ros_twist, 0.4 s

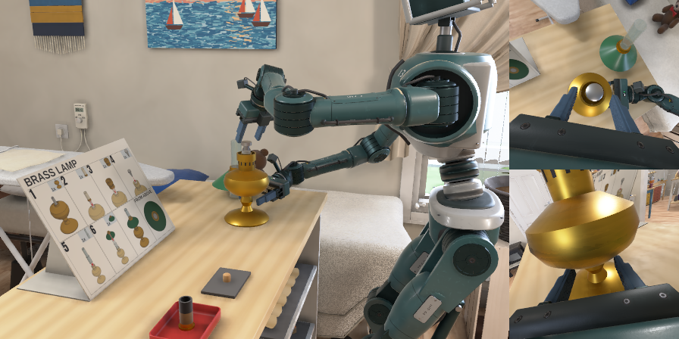R 544 -15 63, 46 87 -18, 88 -47 0, 66. L 543 12 262, 39 -32 -86, -64 -77 0, 56. Base. Camera 117 1373 566, 28 -92 -27, -96 -29 0

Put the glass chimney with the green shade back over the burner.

right_twist: {linear: {x: -0.070, y: -0.170, z: 0.081}, angular: {x: -0.20, y: 0.15, z: -0.15}}
right_gripper: {position: 0.066}
left_twist: {linear: {x: -0.100, y: 0.159, z: 0.079}, angular: {x: 0.00, y: 0.00, z: 0.00}}
left_gripper: {position: 0.056}
cmd_vel: {linear: {x: 0.000, y: 0.000}, angular: {z: 0.000}}
